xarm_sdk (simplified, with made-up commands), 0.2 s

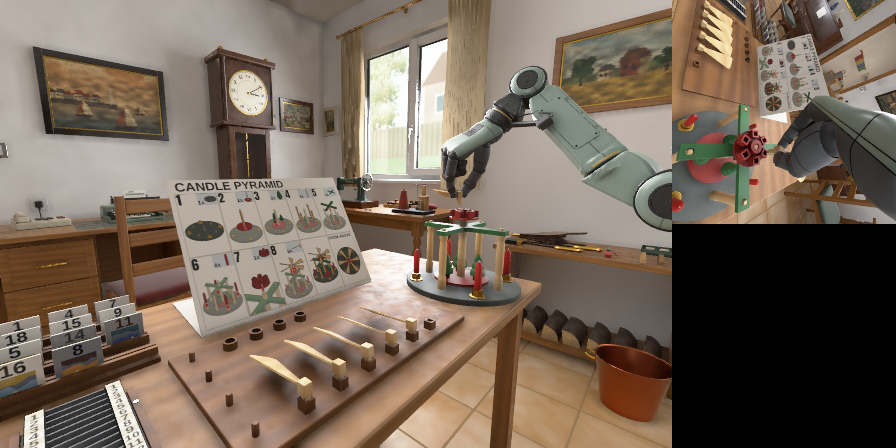R 506 172 231, 30 -9 -95, 29 96 0, 0, tips 20 44 148, 22 69 150, 8 55 75, -13 52 68. Camera -105 724 273, 92 -35 -16, -35 -94 -1
arm.set_servo_cartesian([505.9, 172.2, 231.4, -179.7, 18.1, 163.3])
arm.set_gripper_position(0)
arm.move_thumb(19.7, 43.9, 147.9)
arm.move_index(21.8, 69.2, 149.8)
arm.move_middle(8.3, 54.6, 75.5)
arm.move_ring(-13.3, 52.0, 67.6)

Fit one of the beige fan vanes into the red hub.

arm.set_servo_cartesian([505.5, 172.3, 229.4, -179.6, 18.3, 163.4])
arm.set_gripper_position(4)
arm.move_thumb(21.5, 59.1, 142.7)
arm.move_index(24.4, 53.4, 144.2)
arm.move_middle(8.3, 54.6, 75.3)
arm.move_ring(-13.3, 52.1, 67.6)
